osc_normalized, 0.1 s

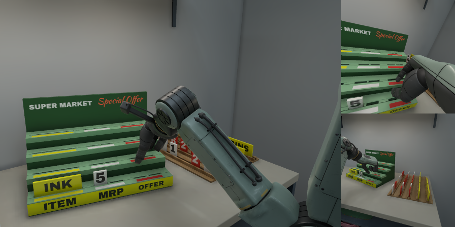R 516 240 101, 33 29 -90, 87 -47 16, 10, tips 19 35 148, 21 77 150, 8 53 88, -13 48 80. Base. Camera -169 424 416, 90 -35 -27, -36 -93 3

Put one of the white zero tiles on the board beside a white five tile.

[0.027, -0.117, 0.001, 0.009, 0.010, -0.102, 0.81, 0.000, 0.000, 0.000, 0.000, 0.000, 0.000, 0.000, -0.001, 0.009, 0.000, 0.000, 0.000, 0.000, 0.000, 0.000]
